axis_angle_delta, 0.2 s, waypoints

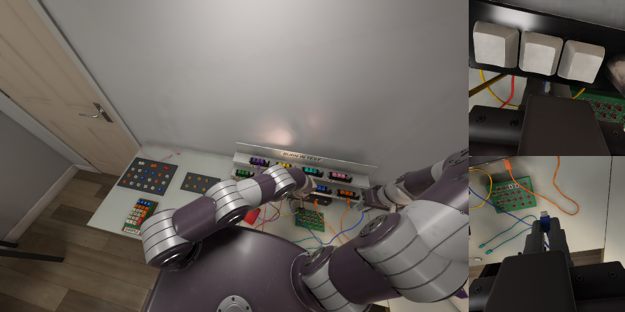R 340 -414 261, 7 0 -100, -1 -100 0, 11. L 420 -195 43, 12 3 -99, 1 -100 -3, 13. Base. Camera 14 13 907, 57 13 -81, 22 -97 0

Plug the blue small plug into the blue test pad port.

right position: 0.0 0.0 0.0; rotation: 0.27 0.74 0.62 0.3; gripper: 0.0
left position: 0.1 0.0 0.0; rotation: 0.10 -0.99 0.10 0.6; gripper: 2.3
base: -0.1 0.0 0.0
